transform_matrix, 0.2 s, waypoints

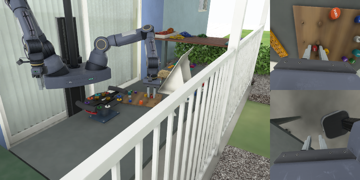R 321 -261 159, 0 0 -100, -96 28 0, 27. L 463 379 23, 0 0 -100, -72 -69 0, 27. Base. Camera 1523 -305 597, -81 43 -39, 47 88 0
right matrix: -0.280 -0.960 -0.002 0.321 -0.960 0.280 0.002 -0.261 -0.001 0.002 -1.000 0.159; gripper: 0.027
left matrix: 0.691 -0.723 -0.002 0.463 -0.723 -0.691 -0.004 0.379 0.001 0.004 -1.000 0.023; gripper: 0.027
base: 0.000 0.000 0.000

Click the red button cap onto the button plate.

right matrix: -0.280 -0.960 -0.002 0.321 -0.960 0.280 0.001 -0.261 -0.001 0.002 -1.000 0.159
left matrix: 0.691 -0.723 -0.001 0.462 -0.723 -0.691 -0.003 0.379 0.002 0.003 -1.000 0.024; gripper: 0.000
